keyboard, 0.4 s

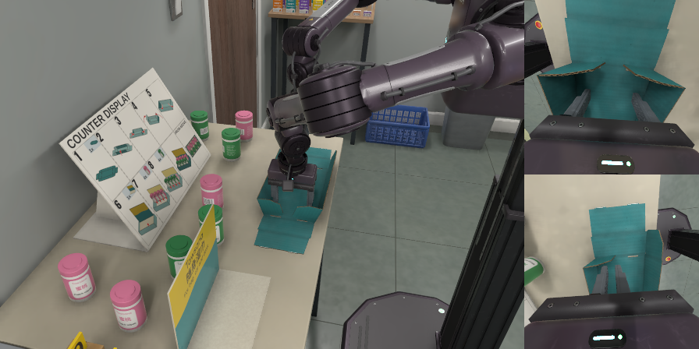R 105 634 1080, 0 100 0, 96 0 -27, 13. L 74 697 892, 4 99 16, -97 0 26, 76. Base. Camera 712, 0 57 82, 100 0 0

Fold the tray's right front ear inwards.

R> d22 f1
